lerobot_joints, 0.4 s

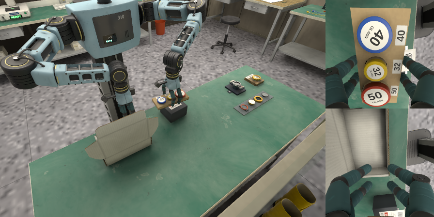R joints 84 48 -98 119 -100 81 83, 399 -145 170, 0 0 -100, -98 20 0, 28, tips 18 -22 131, 19 22 131, -19 22 131, -19 -23 131. L joints 99 29 -116 102 94 -68 58, 447 93 160, -1 0 -100, -98 21 1, 73, tips 19 45 131, 19 -44 131, -19 -44 131, -19 45 131. Torso joints 781. Base. Camera 953 -361 752, -56 44 -70, 62 78 -1
{"right_j1.pos": 84.3, "right_j2.pos": 47.8, "right_j3.pos": -98.3, "right_j4.pos": 118.6, "right_j5.pos": -99.9, "right_j6.pos": 80.8, "right_j7.pos": 83.3, "right_grip.pos": 25, "right_thumb_x.pos": 18.5, "right_thumb_y.pos": -22.1, "right_thumb_z.pos": 130.9, "right_index_x.pos": 18.6, "right_index_y.pos": 21.9, "right_index_z.pos": 130.7, "right_middle_x.pos": -18.6, "right_middle_y.pos": 22.0, "right_middle_z.pos": 130.7, "right_ring_x.pos": -18.6, "right_ring_y.pos": -22.6, "right_ring_z.pos": 131.0, "left_j1.pos": 98.9, "left_j2.pos": 29.2, "left_j3.pos": -115.7, "left_j4.pos": 101.7, "left_j5.pos": 93.8, "left_j6.pos": -67.9, "left_j7.pos": 58.0, "left_grip.pos": 65, "left_thumb_x.pos": 18.6, "left_thumb_y.pos": 44.6, "left_thumb_z.pos": 130.9, "left_index_x.pos": 18.6, "left_index_y.pos": -44.2, "left_index_z.pos": 131.2, "left_middle_x.pos": -18.6, "left_middle_y.pos": -44.4, "left_middle_z.pos": 131.4, "left_ring_x.pos": -18.6, "left_ring_y.pos": 44.5, "left_ring_z.pos": 131.2, "t1.pos": 781.1, "forward.pos": 0.0, "left.pos": 0.0, "turn_left.pos": 0.0}

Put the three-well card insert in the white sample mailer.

{"right_j1.pos": 84.3, "right_j2.pos": 47.3, "right_j3.pos": -98.3, "right_j4.pos": 118.3, "right_j5.pos": -99.9, "right_j6.pos": 80.9, "right_j7.pos": 83.4, "right_grip.pos": 25, "right_thumb_x.pos": 18.5, "right_thumb_y.pos": -22.1, "right_thumb_z.pos": 130.9, "right_index_x.pos": 18.6, "right_index_y.pos": 21.8, "right_index_z.pos": 130.8, "right_middle_x.pos": -18.6, "right_middle_y.pos": 22.1, "right_middle_z.pos": 130.7, "right_ring_x.pos": -18.6, "right_ring_y.pos": -23.0, "right_ring_z.pos": 130.9, "left_j1.pos": 99.0, "left_j2.pos": 29.6, "left_j3.pos": -115.7, "left_j4.pos": 101.7, "left_j5.pos": 93.8, "left_j6.pos": -67.9, "left_j7.pos": 57.7, "left_grip.pos": 52, "left_thumb_x.pos": 18.6, "left_thumb_y.pos": 33.1, "left_thumb_z.pos": 130.8, "left_index_x.pos": 18.6, "left_index_y.pos": -25.4, "left_index_z.pos": 130.3, "left_middle_x.pos": -18.6, "left_middle_y.pos": -27.0, "left_middle_z.pos": 130.4, "left_ring_x.pos": -18.6, "left_ring_y.pos": 27.0, "left_ring_z.pos": 130.1, "t1.pos": 781.2, "forward.pos": -39.0, "left.pos": -94.0, "turn_left.pos": -5.8}
